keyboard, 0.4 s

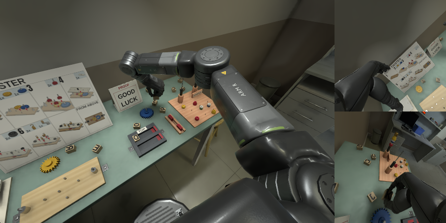R -55 421 522, -7 99 12, 99 6 14, 14, tips 15 27 124, 15 67 125, 7 43 65, -10 41 57, -22 41 52. L -455 28 146, 0 100 0, 43 0 -90, 96, tips 15 12 123, 21 -106 124, 4 -106 125, -13 -107 122, -28 -104 102. Base. Head -26 45. Camera 524, 1 73 69, 100 -1 0

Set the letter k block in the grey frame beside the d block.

R> a19 r4 s97 e23 j2 x14 middle 0 1 -1 little 0 1 -2
